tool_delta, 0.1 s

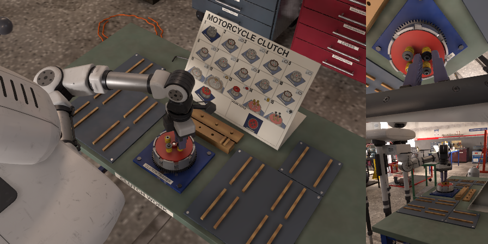R -4 927 721, 0 100 -2, 37 -2 -93, 19. Base. Camera 1026, 0 76 65, 100 0 0

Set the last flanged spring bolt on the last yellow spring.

R499500500500500500505 B500500500
